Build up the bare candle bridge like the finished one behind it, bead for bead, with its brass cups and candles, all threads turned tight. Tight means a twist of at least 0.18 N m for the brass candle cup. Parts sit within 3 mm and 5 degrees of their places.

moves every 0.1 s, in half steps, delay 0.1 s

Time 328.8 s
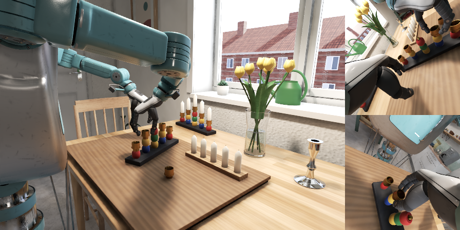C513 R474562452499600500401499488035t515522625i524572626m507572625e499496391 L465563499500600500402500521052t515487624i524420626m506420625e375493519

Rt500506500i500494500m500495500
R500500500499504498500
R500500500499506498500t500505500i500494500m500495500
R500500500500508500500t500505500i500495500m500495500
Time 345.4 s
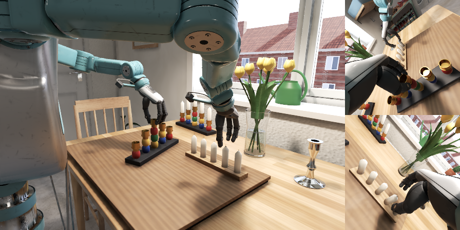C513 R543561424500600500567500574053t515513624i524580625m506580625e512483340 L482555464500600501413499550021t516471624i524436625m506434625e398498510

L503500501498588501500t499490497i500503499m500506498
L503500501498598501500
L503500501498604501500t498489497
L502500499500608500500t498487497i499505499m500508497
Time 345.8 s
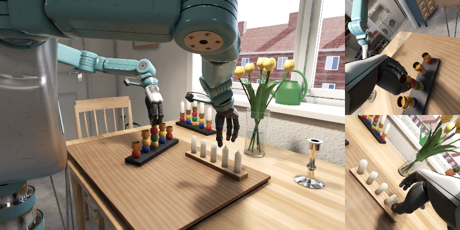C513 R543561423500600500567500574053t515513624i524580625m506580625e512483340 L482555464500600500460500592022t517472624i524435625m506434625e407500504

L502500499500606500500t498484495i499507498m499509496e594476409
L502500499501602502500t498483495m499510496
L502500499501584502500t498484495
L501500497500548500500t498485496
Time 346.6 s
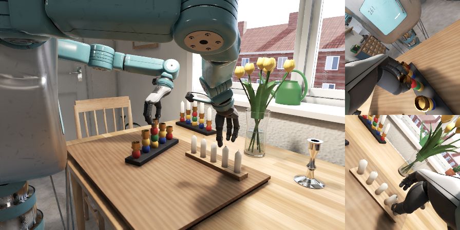C513 R543561424500600500567500574053t515513624i524580625m506580625e512483340 L482556464500600499553500585021t516471624i524436625m506435625e430495478

L502498499501498502500t499496499i500501500m500503499
L502500499500492500500t500501500i500500499m500499500
L502500499502476499500i500499500m500499500
L502500499500456500500t500502500i500498500m500498500e462506561
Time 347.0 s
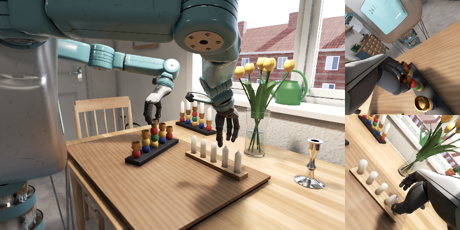C513 R543561423500600500567500574053t515513624i524580625m506580625e512483340 L482555464500600500551500586023t516472624i525435625m506434625e430495478

L500500500500430500500t500502500i500498500m500497500
L500500500500410500500t500505500i500496500m500495500
L498500501499398498500i499495500e411510592
L498500501499396498500t499503500i499497500
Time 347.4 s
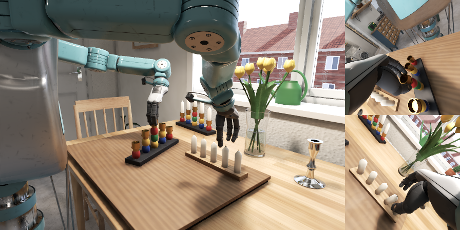C513 R543561423500600500567500574053t515513624i524580625m506580625e512483340 L482556464500600501507499600029t516475624i525432625m506431625e418498494

L497500499497400499500
L499500498497408499500
L500498500497414499500i500499500
L500498500497420499500
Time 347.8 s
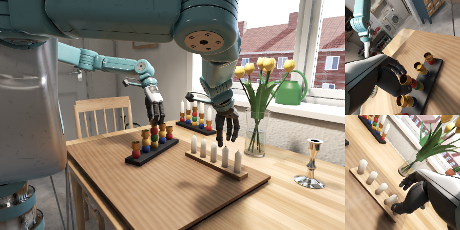C513 R543561424500600500567500574053t515513624i524580625m506580625e512483340 L482556464500600501439499579034t515478624i524429625m506428625e403497507

L499500498498422501500
L499500498500420500500
L500502500500416500500
L503500501499410498500
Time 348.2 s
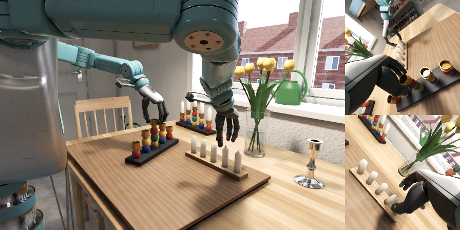C513 R543561423500600500567500574053t515513624i524580625m506580625e512483340 L482555464499600501406499534035t515478624i524428625m506428625e399494510

L506498501499402498500
L503498501500398500500
L501500502502396499500
L501500502502394499500e563528438
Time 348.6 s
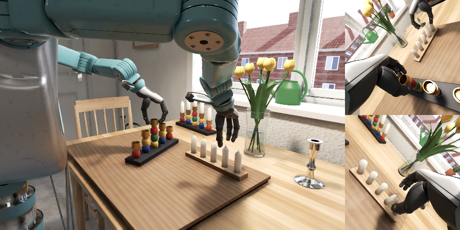C513 R543561424500600500567500574053t515513624i524580625m506580625e512483340 L482555464500600499406499466035t515478624i524428625m506428625e404502505

L500500500501394502500
L499500498501410502500
L499502498501450502500
hold
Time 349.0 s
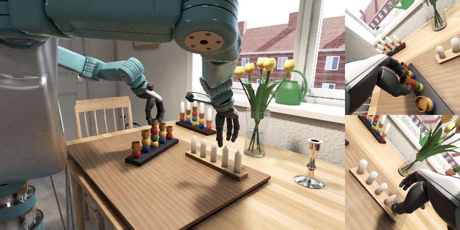C513 R543561423500600500567500574053t515513624i524580625m506580625e512483340 L482555464500600499452500413035t515478624i524428625m506428625e416508492

hold
hold
Lt500499500m501502500
L500500500500504500500t500495500i500504500m501505500
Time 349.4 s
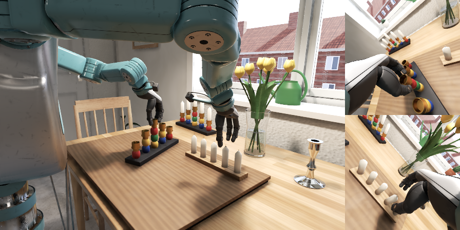C513 R543561424500600500567500574053t515513624i524580625m506580625e512483340 L482555464500600500458500409035t515478624i524428625m506428625e417508490

L500500500500508500500m500505500
L500500500500510500500t500496500m500505500
L500500500500516500500t500496500i500504500
L500500500500530500500t500501500e486486523
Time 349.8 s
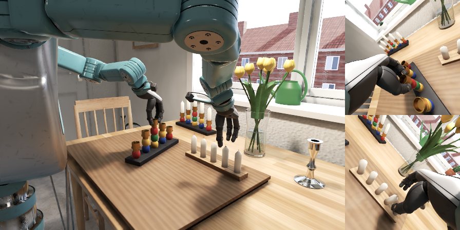C513 R543561423500600500567500574053t515513624i524580625m506580625e512483340 L482555464500600500452500412026t515474624i524432625m506434625e416508491

L500500500500560500500t499500500i500499501
L501500502500588500500t501486496i499504499m500507497
L498502501500604500500t502473491i498510497m499513495e439470566
L498500501500606500500t502468488i498513496m499514494
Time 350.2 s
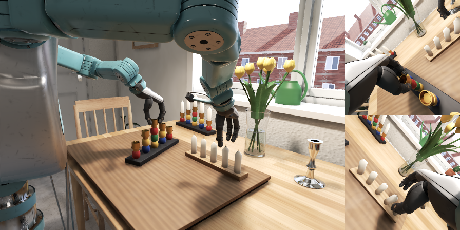C513 R543561423500600500567500574053t515513624i524580625m506580625e512483340 L482555464500600500417500445023t516473624i523435625m507435625e410505499

L499500503498606501500t501472490i499509497
L499502503498606501500t500474491i499509497
L501502502498596501500t499477492i499507498m500513495e485450521
L501502502498582501500t499481494i499505499m500511496
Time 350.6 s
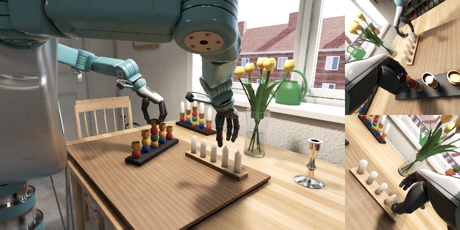C513 R543561423500600500567500574053t515513624i524580625m506580625e512483340 L482555464500600500402500518021t517471624i523436624m506435625e399498509

L502500503500576500500t498485495i500503499m500509497
L502500503500576500500t498488496i500502499m500508497
L504500502500576500500t497490498i500501500m500507498
L504500502500580500500
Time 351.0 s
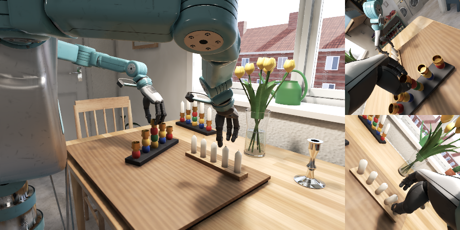C513 R543561423500600500567500574053t515513624i524580625m506580625e512483340 L482555464500600501426500568022t517472624i524435625m506434625e401492510

L503500501499590503500t497486496i499504499m500509497
L503500501499600503500t497487496
L503502501500606500500t496490497i499503499m500507497
L502502499500606500500t496491497
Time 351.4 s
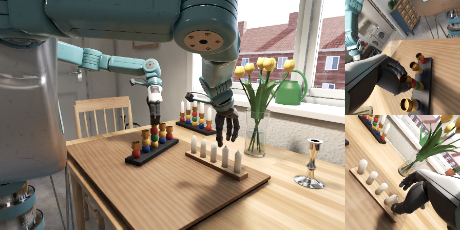C513 R543561423500600500567500574053t515513624i524580625m506580625e512483340 L482555464500600500484500599022t517472624i524435625m507434626e411497502

L502500499501602502500t496490497m499508497
L503500498501592502500t497488497i500504499m499509497
L502500496501556502500t498485495i499506498m499511496
L501500497t498484495i499507498
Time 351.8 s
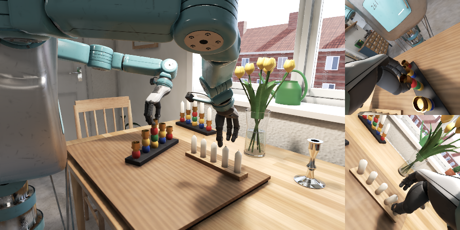C513 R543561423500600500567500574053t515513624i524580625m506580625e512483340 L482555464501600500550500587022t516471624i524434625m506434625e428495481

Lm500511496
hold
Lt498487497i499505499m500510497
L502500499500498500500t499494499i500502500m500505499
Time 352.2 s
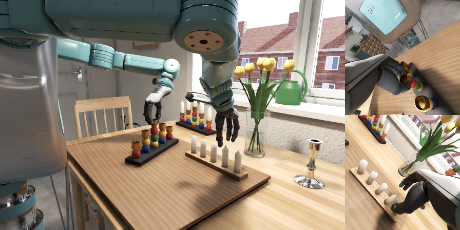C513 R543561424500600500567500574053t515513624i524580625m506580625e512483340 L482555464500600500552500585022t516471624i524435625m507434625e430495477

L499500498500494500500t500500499i499500500m499500500
L502500499500480500500t500501500i500499500m500499500
L502500499500460500500t500501500i500498500m500498500e466504556
L500500500500436500500t500501500i500498500m500497500
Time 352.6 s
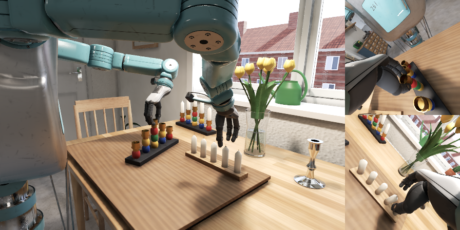C513 R543561423500600500567500574053t515513624i524580625m506580625e512483340 L482555464500600500544500590025t516473624i524433625m506434626e429495480

L498500501500414500500t500503500i500497500m500496500
L498500501500400500500t500504500m500496500e412512594
L498500501497396499500m500497500
L500500500497400499500i500499500
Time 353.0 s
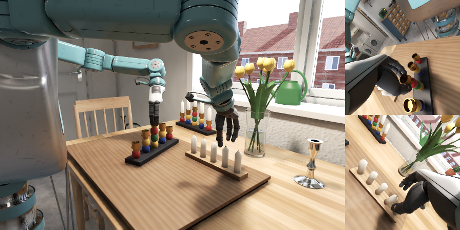C513 R543561424500600500567500574053t515513624i524580625m506580625e512483340 L482556464500600501482499598032t515476624i524430625m506429626e415497498

L499500498499408498500i500499500e441480548
L499498498499416498500i500499500
L499500498497420499500i500499500e468478524
L500500500498422501500
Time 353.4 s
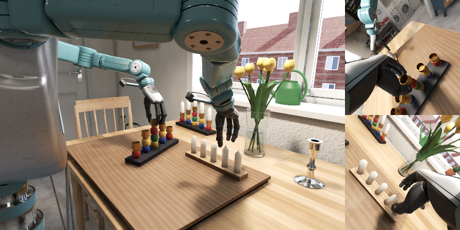C513 R543561423500600500567500574053t515513624i524580625m506580625e512483340 L482555464500600501426499567034t515478624i524429625m506428626e402494509

L500500500498420501500
L500500500500416500500
L500500500499412498500
L503498501501406497500
